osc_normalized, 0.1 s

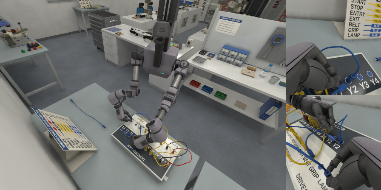R 561 -37 83, -33 61 -72, 94 30 -17, 1, tips 13 34 124, 21 56 126, 5 44 64, -12 42 57, -28 40 51. L 696 59 87, -41 -61 -68, -90 37 21, 0, tips 12 -41 125, 20 -46 124, 5 -45 65, -12 -41 58, -27 -38 54. Base. Camera 1112 242 936, -69 -24 -68, -38 92 6

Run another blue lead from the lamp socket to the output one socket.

[0.000, 0.000, 0.000, 0.000, 0.000, 0.000, 1.00, 0.000, 0.000, 0.000, 0.000, 0.000, 0.000, 0.000, 0.000, 0.000, 0.000, 0.000, 0.000, 0.000, 0.000, 0.000, 0.000, 0.000, 0.000, 0.000, 0.000, 0.000, 1.00, 0.000, 0.000, 0.000, 0.000, 0.000, 0.000, 0.000, 0.000, 0.000, -0.001, -0.005, -0.010, 0.000, -0.001, -0.008, 0.000, 0.000, 0.000]
